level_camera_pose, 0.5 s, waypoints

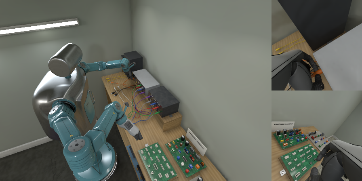R -28 720 481, 15 98 14, 68 0 -73, 11, tips 17 28 106, 18 66 108, 7 43 74. L -72 803 1177, 39 88 -28, 35 -42 -83, 0, tips 17 -36 106, 21 -56 107, 6 -45 63. Base. Camera 1743, -2 62 78, 100 4 0
R493680370515598514568500427011t500500500i500500500m500500500 L482701544539588472535458417000t500500500i500500500m500500500 B500500500

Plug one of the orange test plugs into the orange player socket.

R493680370515598514568500427012t499500499i500501500 L484701545540587472535458417000t504480489i502517489
